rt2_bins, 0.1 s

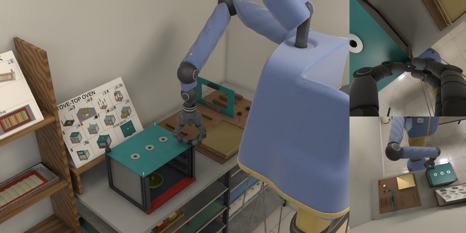R 544 4 225, -1 1 -100, -70 -71 0, 15, tips 0 -19 158, 15 19 161, -15 19 161. Base. Camera -582 1253 1440, 59 -60 -54, -72 -69 -2

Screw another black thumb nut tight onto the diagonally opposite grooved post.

0 128 128 128 127 127 89 255 128 128 128 128 128 128 128 128 128 128 128 128
